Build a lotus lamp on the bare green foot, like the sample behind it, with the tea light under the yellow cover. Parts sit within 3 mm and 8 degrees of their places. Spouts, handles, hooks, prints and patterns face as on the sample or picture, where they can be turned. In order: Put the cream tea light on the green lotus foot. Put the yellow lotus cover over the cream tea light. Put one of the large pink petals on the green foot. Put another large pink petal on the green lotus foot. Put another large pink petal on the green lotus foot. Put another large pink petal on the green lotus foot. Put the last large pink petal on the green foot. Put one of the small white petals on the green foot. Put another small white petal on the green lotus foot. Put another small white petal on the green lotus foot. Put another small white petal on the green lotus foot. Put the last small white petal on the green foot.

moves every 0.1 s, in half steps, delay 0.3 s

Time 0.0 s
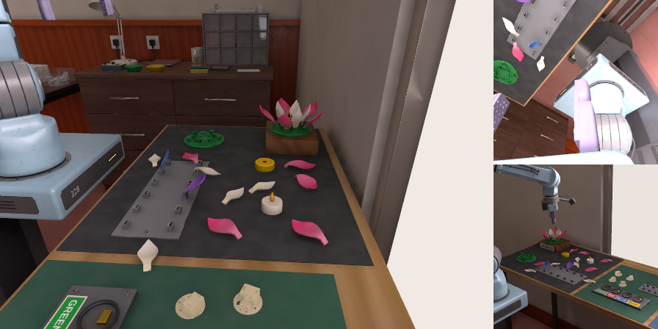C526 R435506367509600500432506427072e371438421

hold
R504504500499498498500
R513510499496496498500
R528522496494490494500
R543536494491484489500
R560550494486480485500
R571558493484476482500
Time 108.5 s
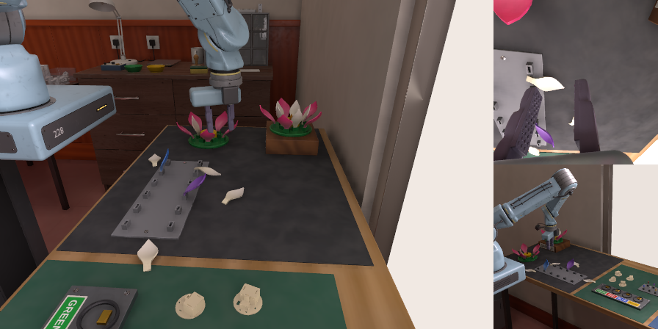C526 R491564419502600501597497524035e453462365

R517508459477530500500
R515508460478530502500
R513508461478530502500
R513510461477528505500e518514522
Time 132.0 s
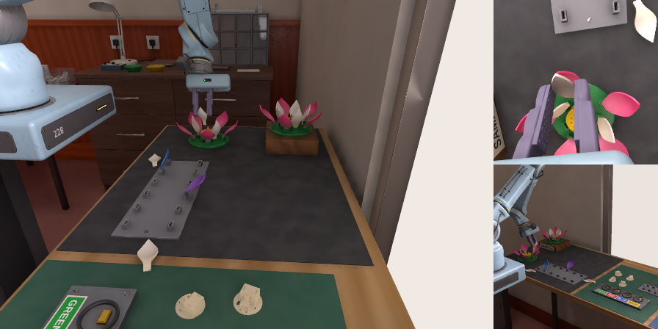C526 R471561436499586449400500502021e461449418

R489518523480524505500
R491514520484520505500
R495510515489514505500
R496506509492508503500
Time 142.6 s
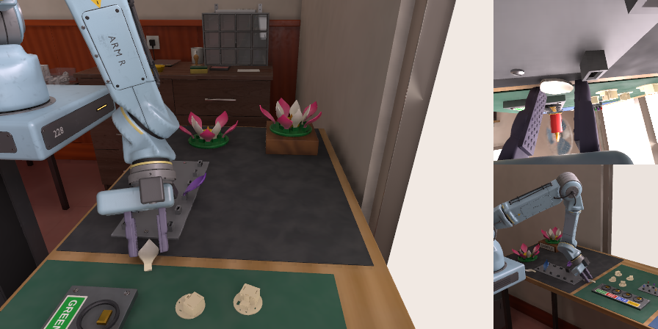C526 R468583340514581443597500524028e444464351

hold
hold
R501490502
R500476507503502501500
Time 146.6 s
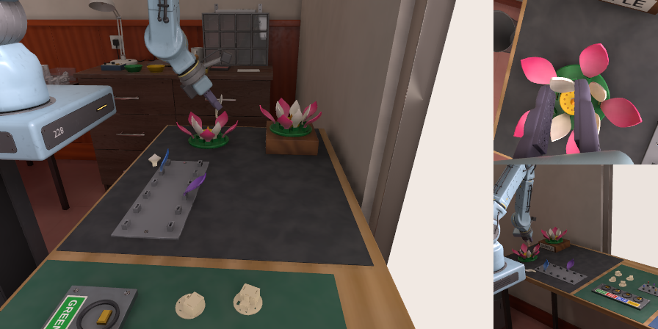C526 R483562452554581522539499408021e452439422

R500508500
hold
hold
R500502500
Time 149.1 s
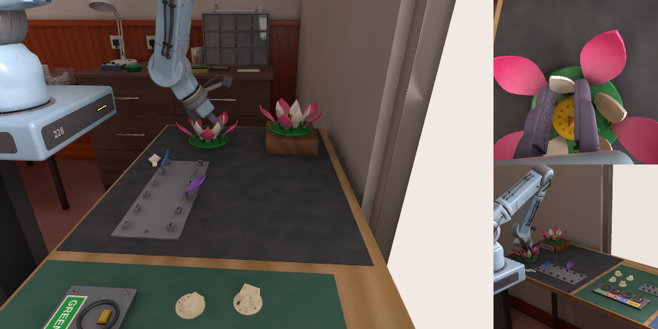C526 R483575453555581522538499408021e466459409

R502500499
hold
hold
hold
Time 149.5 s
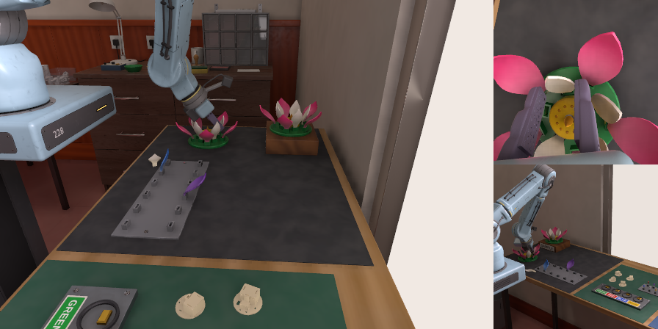C526 R484575452555581522538499408031e466460406

R497490499
R496478500498498501500
R489464497497492507500
R482460494494484513500
R478464490492478517500
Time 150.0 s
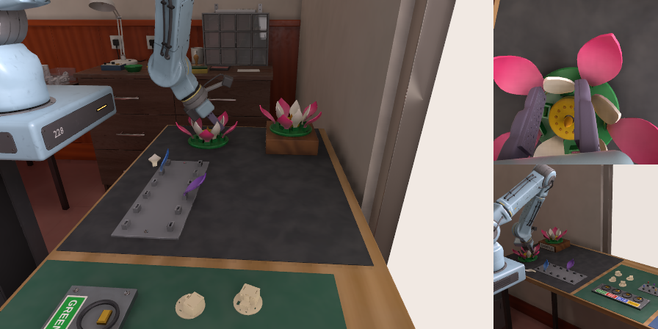C526 R484574452555581522538499408031e466460406

R475470490489474521500
R472474489488474522500
R472474489485472521504
R472478489484472519500
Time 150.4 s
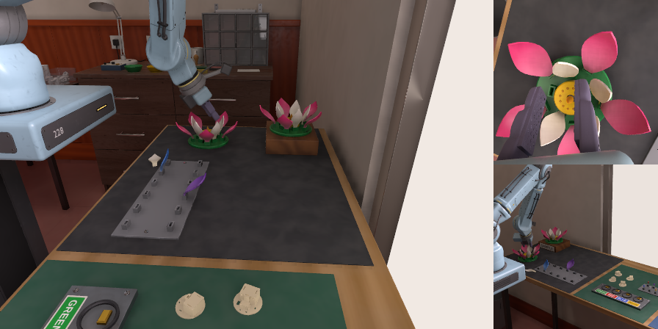C526 R480566451546586524548499412031e459448406

R474482488484472519500
R473486486482472521500
R473488486481474519500
R474490488479474515500
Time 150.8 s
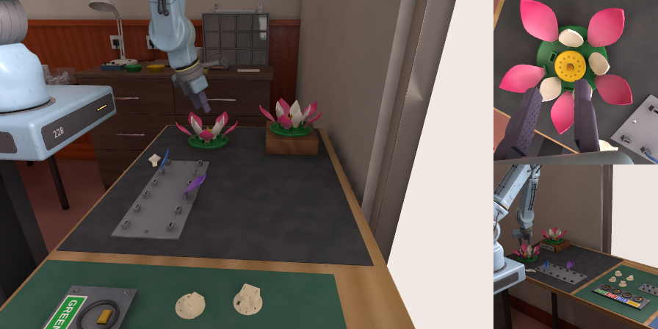C526 R474561448527594522565499424035e450436413

R474494485479472515500
R473496484478472514500
R475498483478474514500
R474500485477474512500
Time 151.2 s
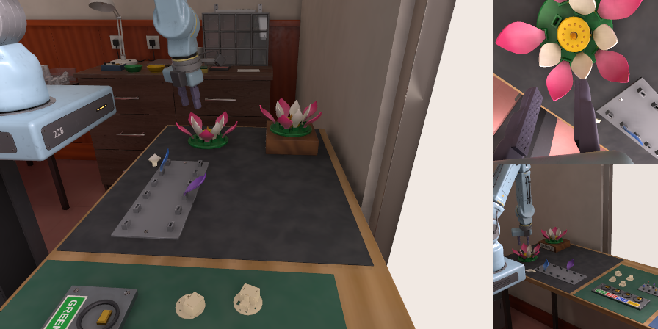C526 R468558445510599512579499439035e443429427

R474504485476472510500
R476508484476472510500
R476512484475474509500
R476514484475474506500
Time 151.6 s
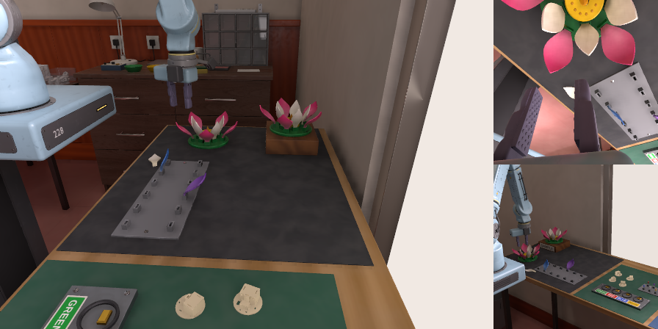C526 R463558442499600497590499457035e437429443

R476516484475472506500
R478520483474472504500
R478524483473472502500
R479526485475474501500
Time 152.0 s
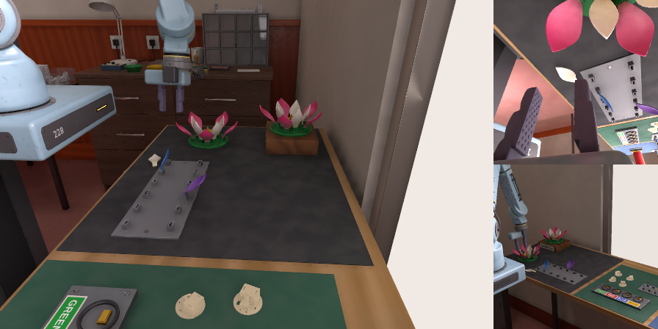C526 R457560439496598479597499477035e433433458

R479528485475474501500
R479530485474472500500
R480532487475472497500
R481530488477476498500
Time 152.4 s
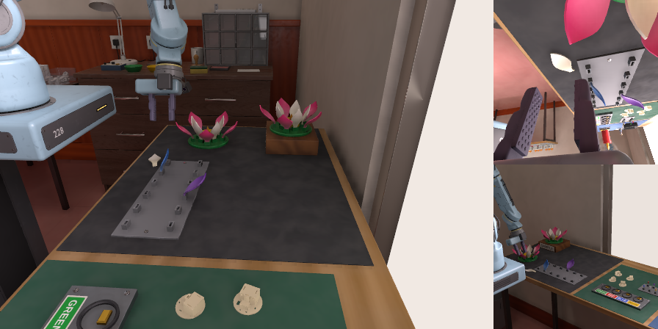C526 R453565435499592460600500498035e429442475

R485526491482480497500
R490518492486486497500
R494512494492492498500
hold
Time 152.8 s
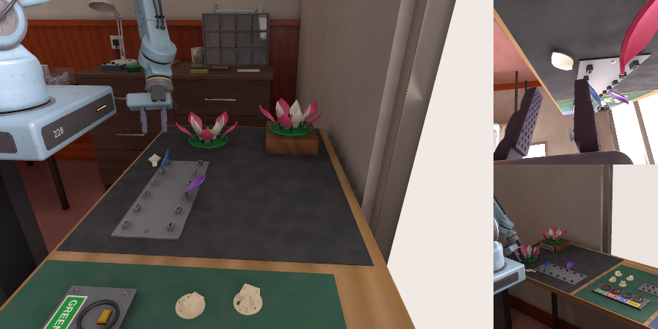C526 R448571432510583445598500518035e420458493

hold
R498500501500500500500
hold
R502500499
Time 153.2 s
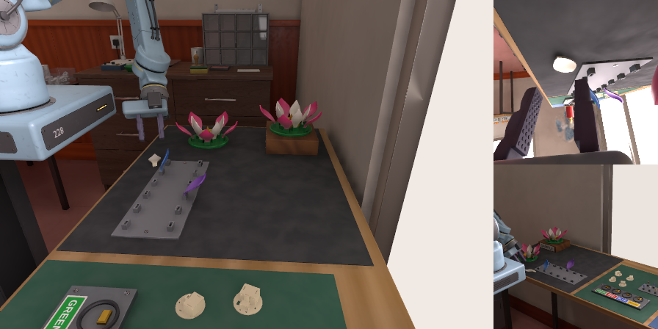C526 R447574431515579441597500525035e415466500

R502504492
R504508483
R510516470499498498500
R512522459
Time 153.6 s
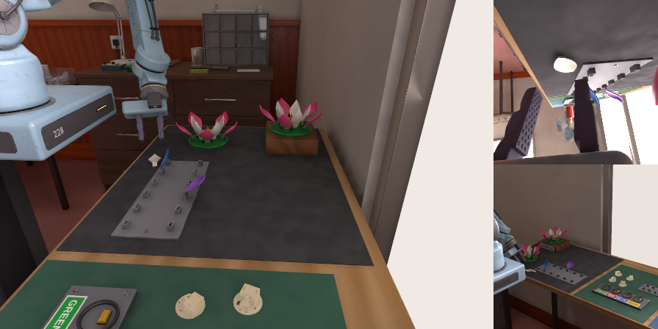C526 R447574431515579441597500525035e415466500

R511528460500498500500
R508530471
R505526485
R502516496
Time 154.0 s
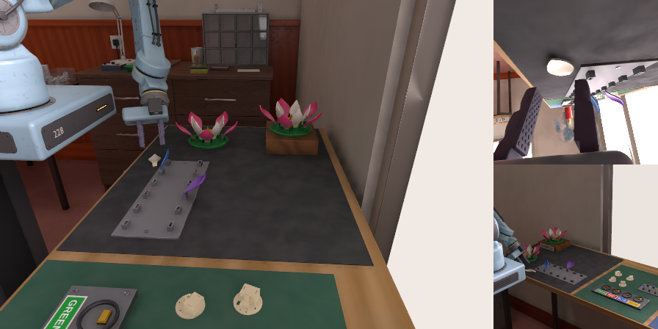C526 R449577425516579440597500526035e421471499

R500508500
hold
hold
R500500500500500500478
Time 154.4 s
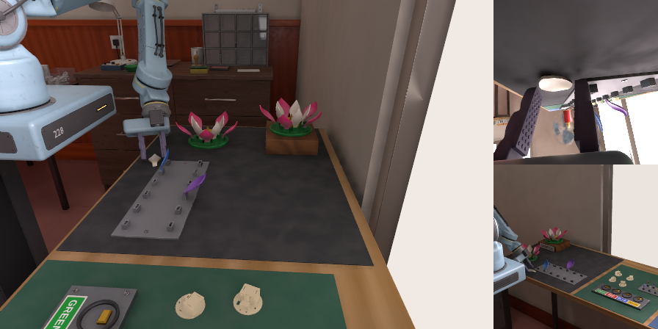C526 R450582421516579441597500526035e426477498

hold
hold
hold
hold
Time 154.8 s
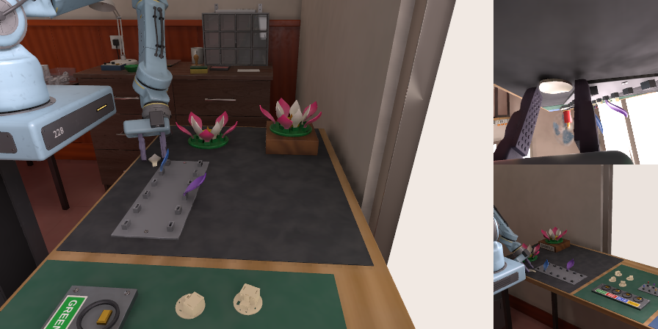C526 R450583421516579441597500526035e427477499

hold
hold
hold
R501490502
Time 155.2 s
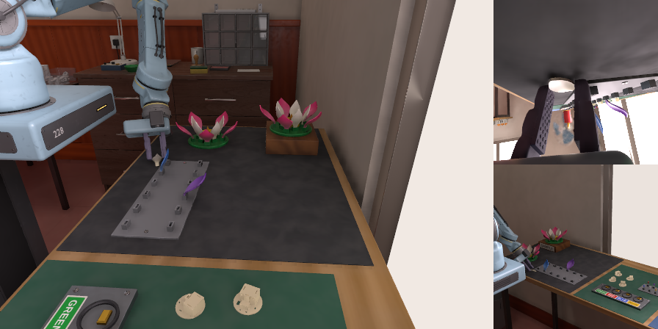C526 R450583421516579441597500526022e426477499

R502478503503500501500
R506460510508502502500
R513448518517502504500
R519440526526504508490
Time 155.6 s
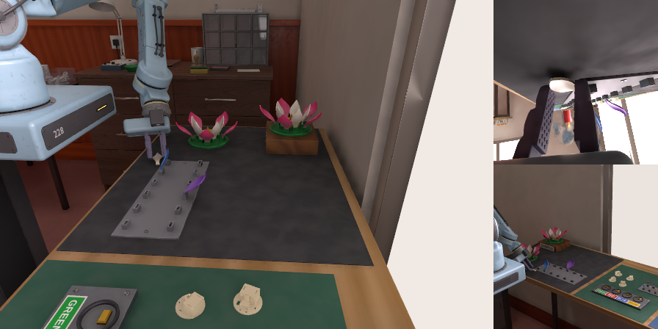C526 R450581421516579441596500526021e426476498

R522438531531506509500
R524442535533506508500
R526450538535504507500
R526462538536504508500
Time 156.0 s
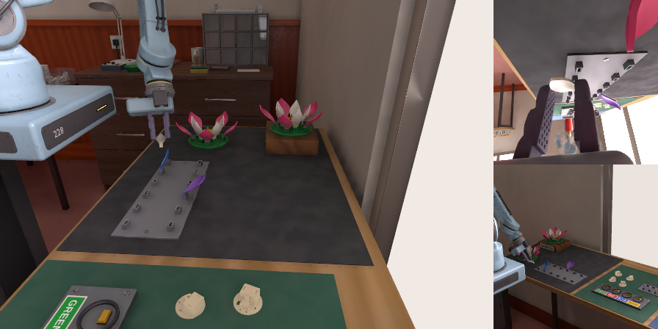C526 R453570426512587453597500524021e429457487

R526472538536504508500
R526480538535506507500
R527486540536506506500
R527492540537504507500
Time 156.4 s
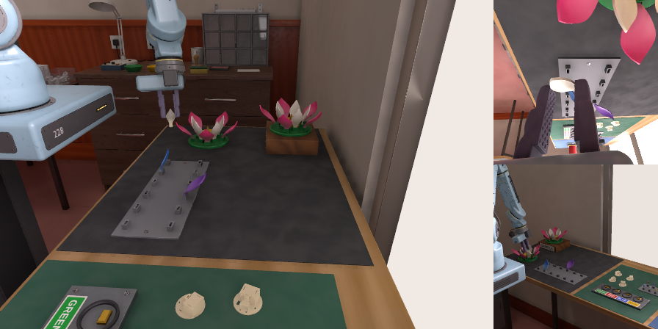C526 R458560434505597476598500520021e433434460

R525496541537504507500
R525500541536506506500
R526504542538506505500
R527508540538506505500
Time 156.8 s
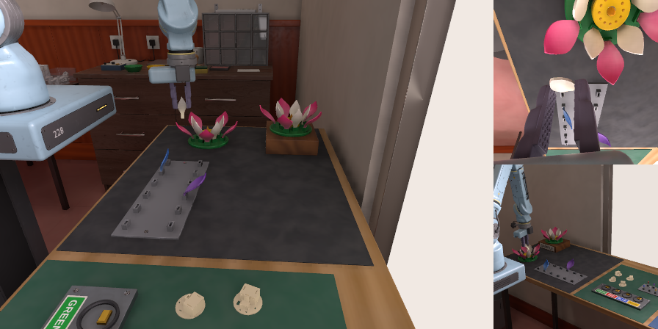C526 R464557442500600502599500517020e439428436

R527512540536506506500
R525520541536504506500
R525530541538504505500
R523536533533506503500
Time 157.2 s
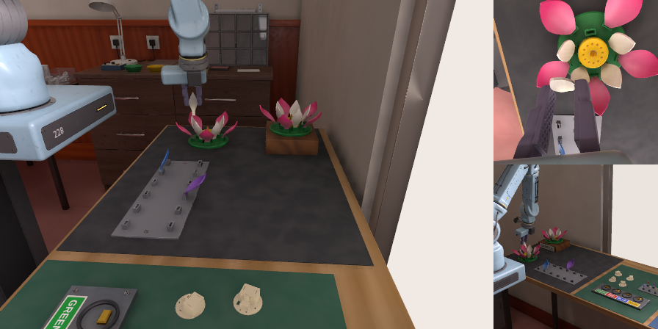C526 R470557450498596528599499512021e447433414

R520540528527506502500
R511536521520502502500
R507528512513502502500
R501516506
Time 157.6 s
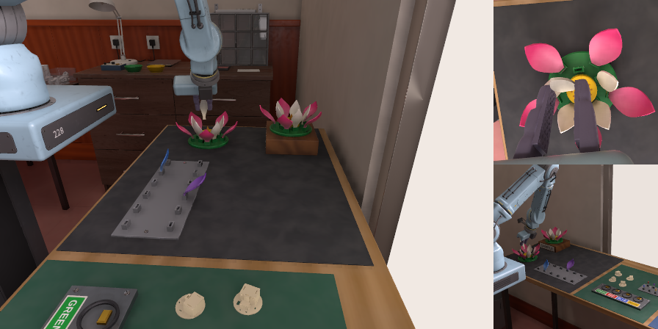C526 R475563458496586550600499508021e457448394

hold
hold
hold
R500508500499502498500
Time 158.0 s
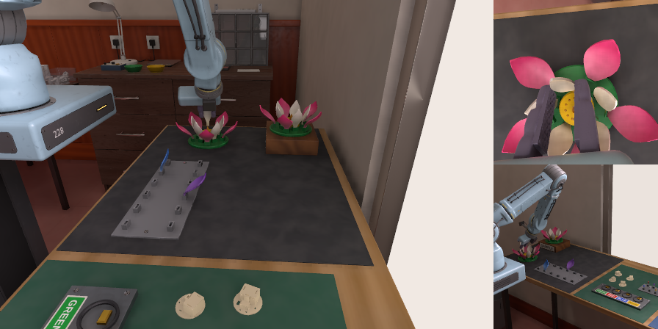C526 R477568460497582557600499507021e462460386

R501516502
R501520502500502500500
R502520499
R502518499
R500514500
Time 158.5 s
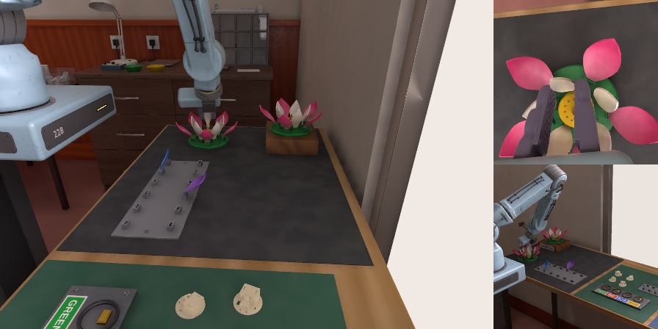C526 R477570461498582557600499506021e463461387

R500514500
R500514500
R500516500
R500516500
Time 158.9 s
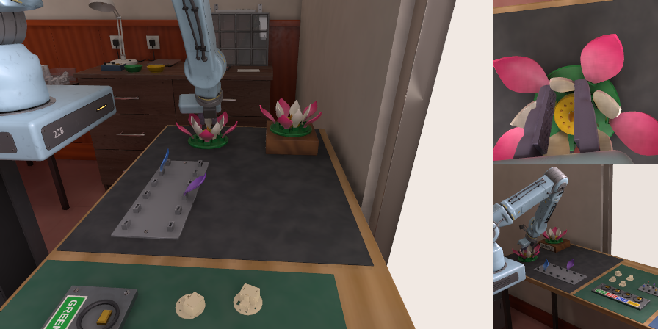C526 R477573461498582557600499506021e464464387

R501512497
R501512497
hold
hold
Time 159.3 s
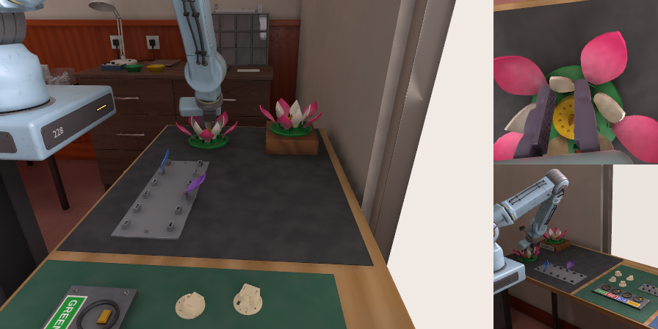C526 R477575461498582558600499506021e465467386

R501506497
R501502497497500499510
R503500498
R504498500499500498506
R504498500
R504498500
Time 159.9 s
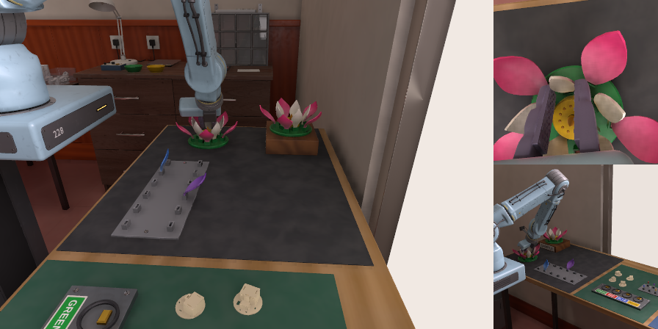C526 R477575461497582558600499506021e465467386

R504500500498500501504
hold
R501500502500500500500
hold
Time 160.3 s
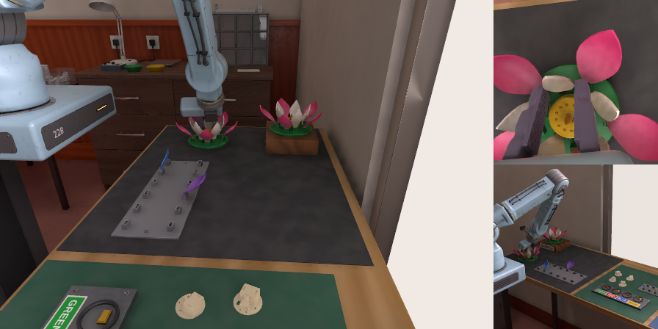C526 R478575460498582557600499506028e465466386

hold
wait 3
R499492498
R501482497
R501464497
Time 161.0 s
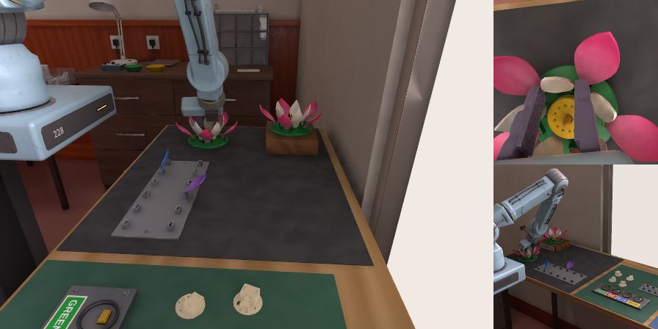C526 R478575461498582557600499506031e465466387

R501446494
R500428488
R499418484500500500533
R501414478
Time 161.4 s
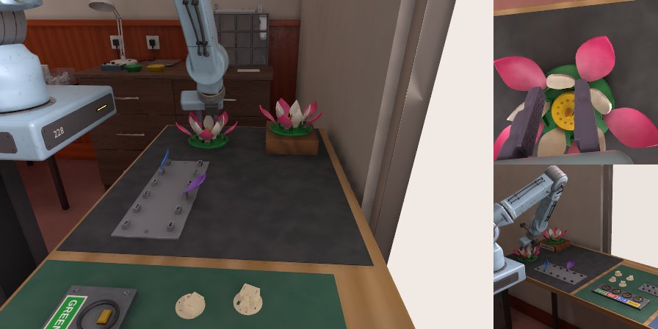C526 R478569460498582557600499506031e463462387

R501418471
R503430470
R503446475
R501464483
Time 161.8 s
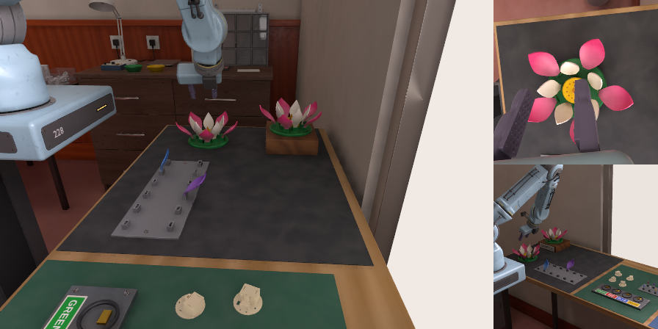C526 R478551456498582557600499505050e454447385

R501478490
R501490494
hold
R500500500
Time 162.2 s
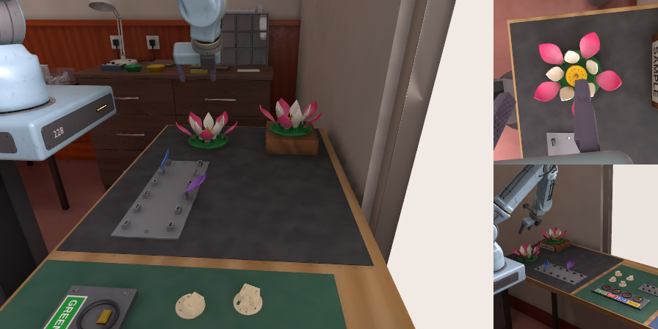C526 R478541451498582557600499506064e444437383

hold
hold
hold
hold
